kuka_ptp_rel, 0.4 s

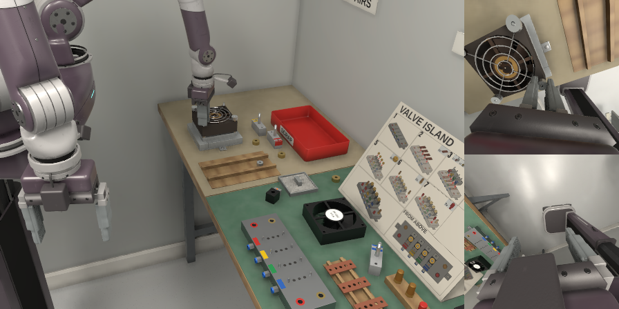R joints 45 -5 33 131 0 20 41, 218 -344 299, 0 0 -100, -100 -6 0, 94. L joints 31 53 23 91 0 12 137, 391 387 102, 0 0 -100, -22 -98 0, 18. Torso joints 920. Base. Camera 455 -880 799, 2 84 -55, 100 -1 2

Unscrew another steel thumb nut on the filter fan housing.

L: PTP_REL {A1 -0.05, A2 -0.24, A3 0.43, A4 -0.24, A5 -0.40, A6 0.01, A7 26.57}
L: GRIP(0.0)
